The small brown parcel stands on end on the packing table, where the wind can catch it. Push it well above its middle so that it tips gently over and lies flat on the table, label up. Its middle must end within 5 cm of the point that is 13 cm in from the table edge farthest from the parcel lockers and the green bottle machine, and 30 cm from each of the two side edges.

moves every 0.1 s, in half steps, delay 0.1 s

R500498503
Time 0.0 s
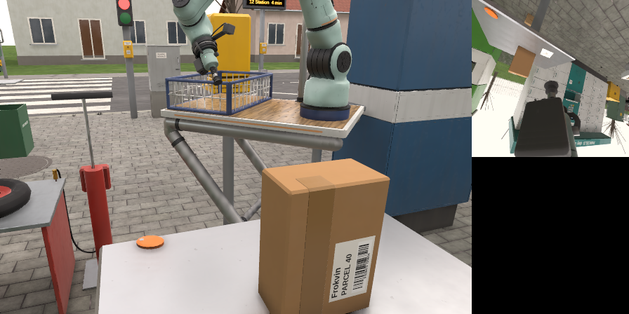C519 R487523473532574440547543578040e535421514

R505498491
R510498470501496496500
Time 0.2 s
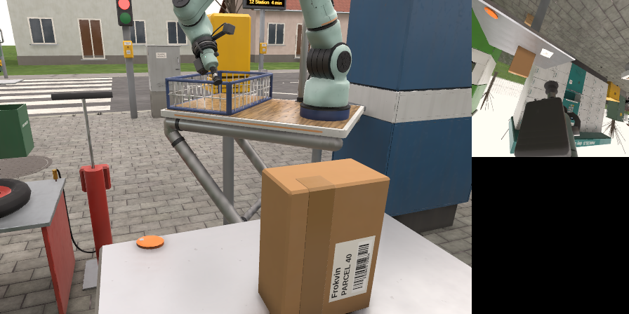C519 R487523473532574440547543578040e535421514

R518496443498494493500
R526494421495494491500
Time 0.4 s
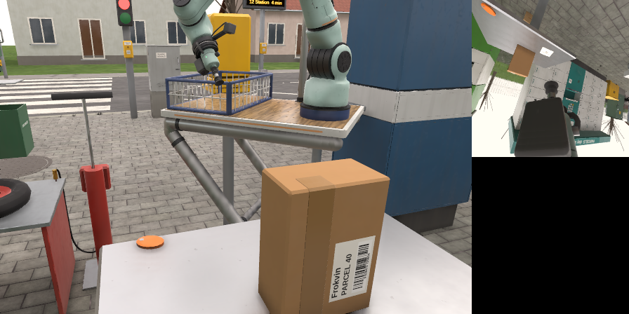C519 R488523468535573441546541579040e535422513

R528492408490494490500
R532492400486494489500
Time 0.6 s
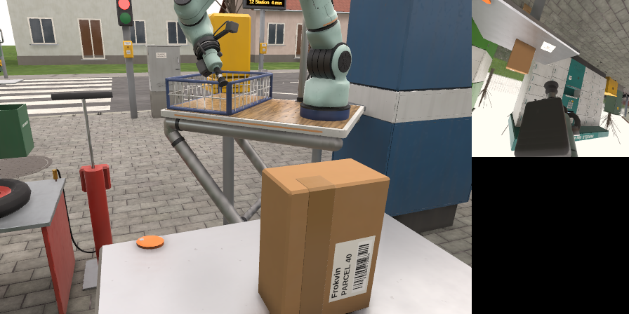C519 R491522458539570440546542579040e535423510

R532492400483494492500
R532490400482496497500
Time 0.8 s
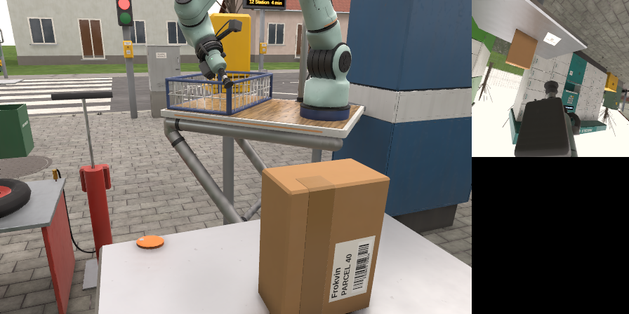C519 R495522447543565437546544577040e534425506

R532490400484500501500
R530490402488502509500
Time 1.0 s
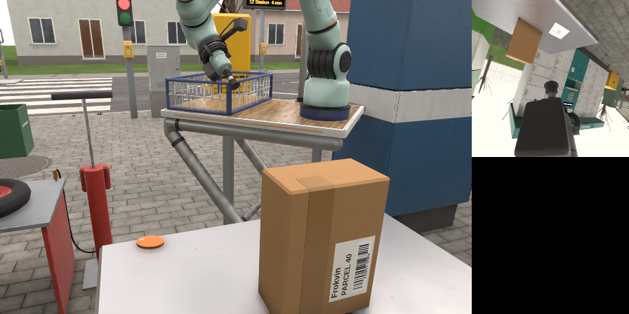C519 R498521438544562435545547576040e534426503

R533490402492502514500
R533492402491504518500
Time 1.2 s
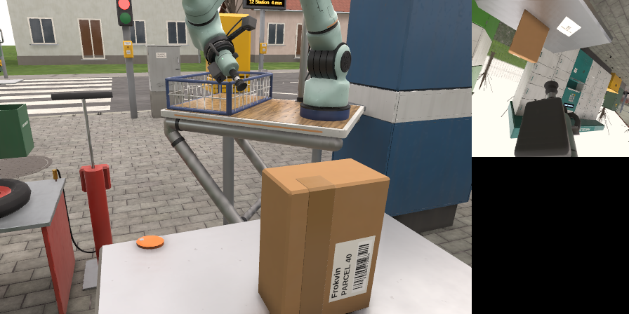C519 R502520424541560432543553573040e535427499

R533494402493506522500
R532492400496506525500
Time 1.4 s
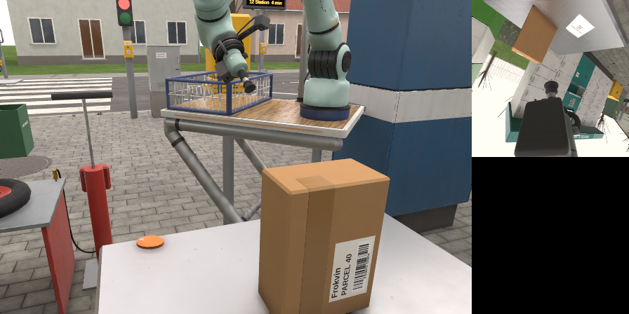C519 R506520413536561429540558571040e538428496

R530494402498508529500
R532496403500508533500
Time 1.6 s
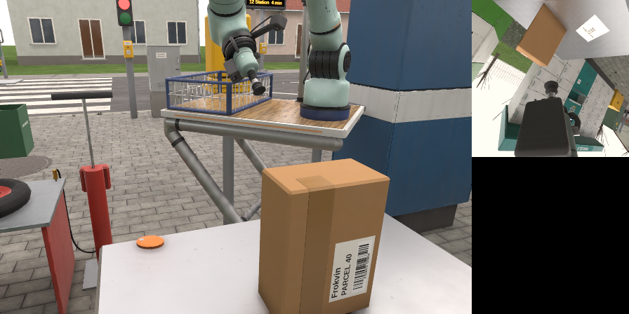C519 R509519402528564428536562569040e542428492

R532500403504508534500
R532502403509510535500
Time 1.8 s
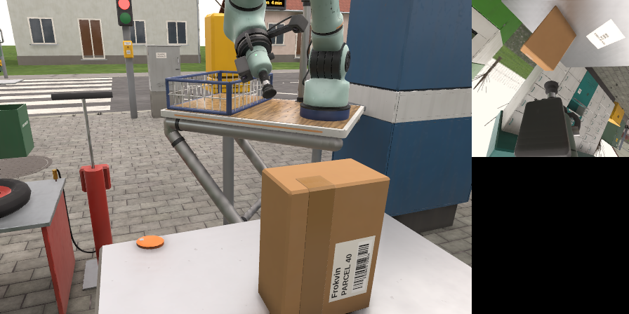C519 R513519391518567428530566569040e547429487

R528502405510510536500
R529504406510510536500
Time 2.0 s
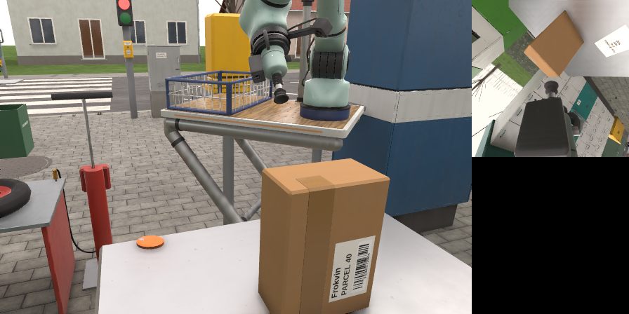C519 R516520380507571430524567571040e554432480

R528506408510510536500
R528506408509510537500
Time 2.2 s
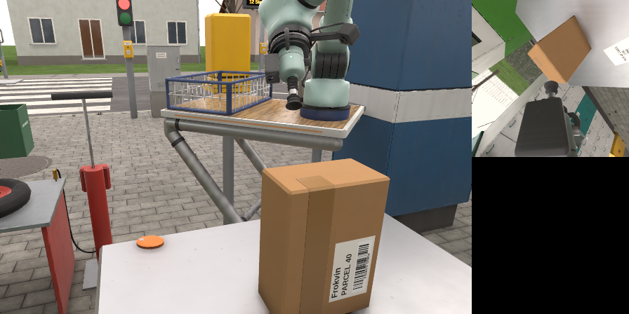C519 R520520369495574433517567573040e564436472

R527508412509510537500
R525508418506510538500
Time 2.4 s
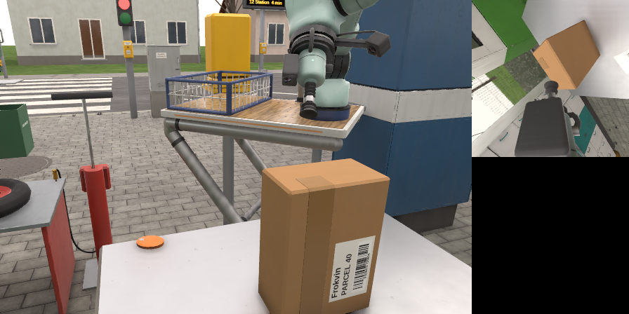C519 R523521359483575436511566574040e576444463

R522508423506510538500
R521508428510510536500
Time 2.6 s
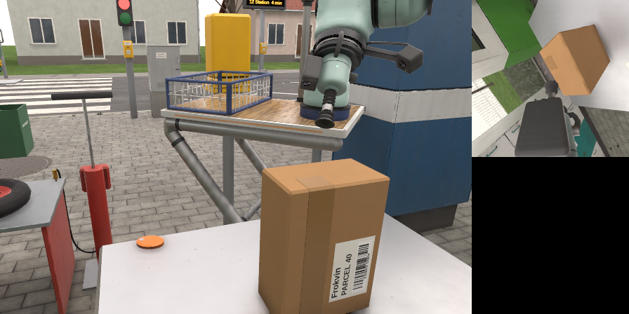C519 R525522352474574438506565576040e587455456

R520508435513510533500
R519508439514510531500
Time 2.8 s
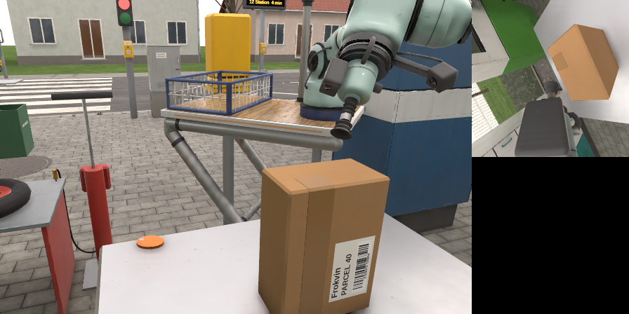C519 R528524342459572443499561579040e595468449

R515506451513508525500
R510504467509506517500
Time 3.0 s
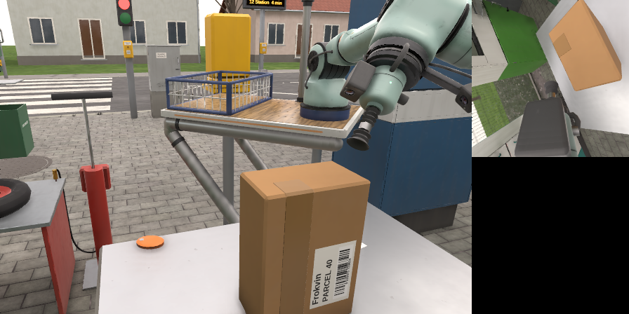C519 R531525335450570449495556582040e598481445

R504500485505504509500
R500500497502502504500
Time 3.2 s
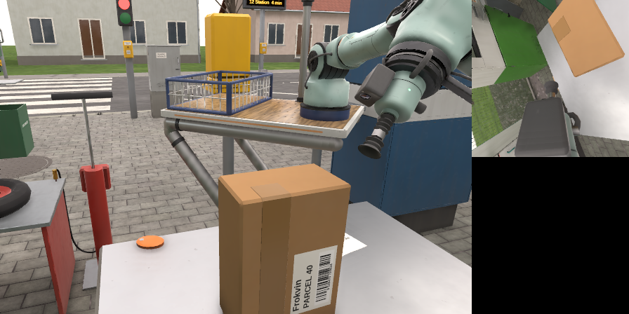C519 R532526332445569452494554584040e596489442

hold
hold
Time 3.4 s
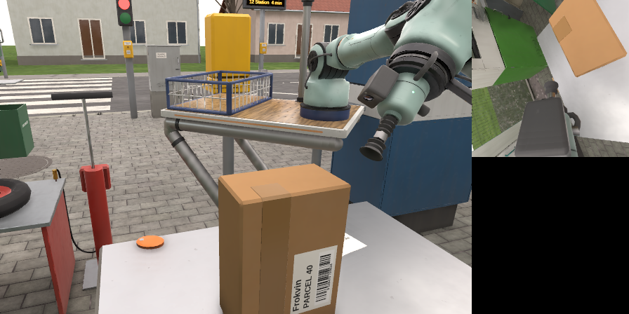C519 R532526332444568453494553585040e595491441

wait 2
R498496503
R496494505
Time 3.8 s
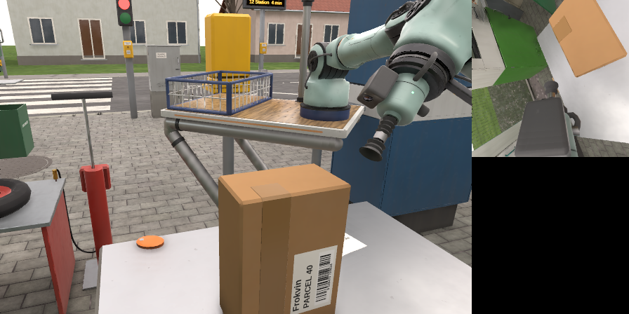C519 R532526332444568453494553584040e595491441

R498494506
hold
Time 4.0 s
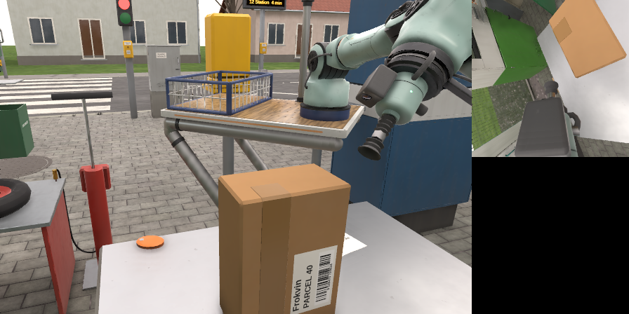C519 R531525332444568453494553584040e595491441

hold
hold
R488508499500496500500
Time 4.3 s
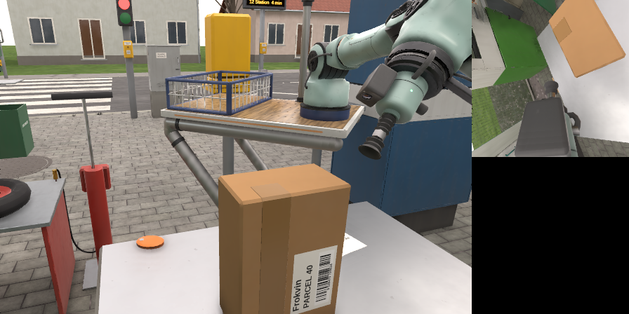C519 R532525332444568453494553584040e595490442

R478518493501492498500
R470524490501484498500
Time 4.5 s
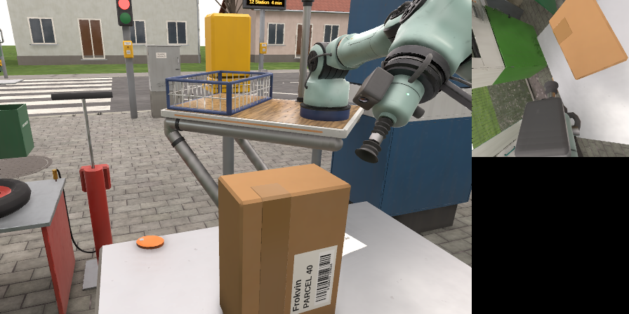C519 R531526332445568452493553584040e595491441

R469526488502476497500
R467528487505470496500
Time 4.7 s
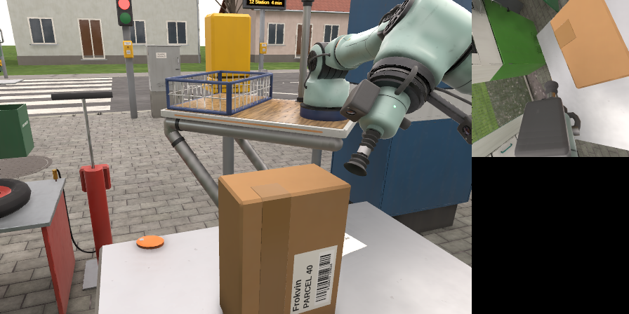C519 R528529330448569450488552584040e591492441

R467528487504470498500
R469528488501478498500
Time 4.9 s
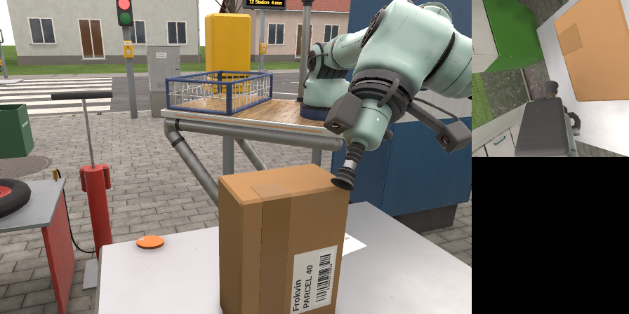C519 R523534328456571445477551583040e585492440

R469526491500486497500
R472520501
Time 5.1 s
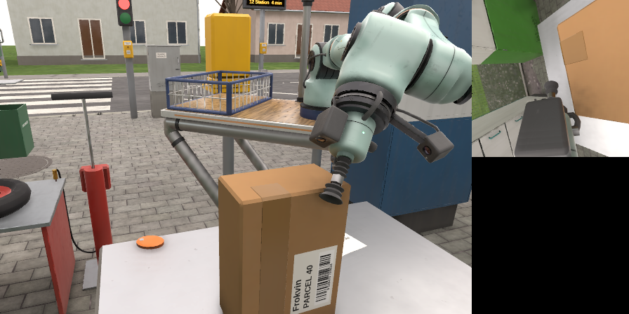C519 R520537326461572442472550582040e580493440

R477512513
R484506521
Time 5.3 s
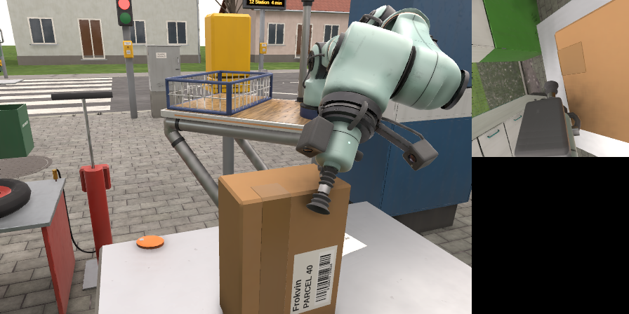C519 R518539326462572442471551581040e576495439

R486498525
R488490529
